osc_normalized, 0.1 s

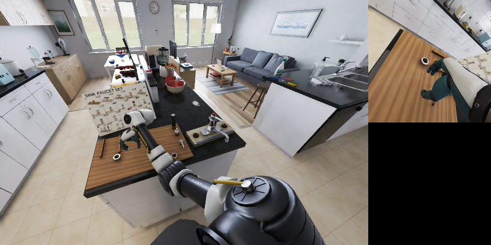R 597 -150 73, -1 0 -100, 59 81 0, 52, tips 15 13 124, 23 80 126, 6 80 125, -10 40 66, -21 39 60. Base. Head -42 38. Camera 59 -61 624, 58 -52 -63, -67 -74 0

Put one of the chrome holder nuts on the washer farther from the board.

[0.047, 0.135, -0.004, 0.000, 0.004, 0.067, -0.08, 0.000, 0.000, 0.000, 0.000, 0.000, 0.000, 0.000, 0.000, 0.000, 0.000, 0.000, 0.000, 0.000, 0.000, 0.000, 0.000, 0.000, 0.000, 0.000, 0.000]
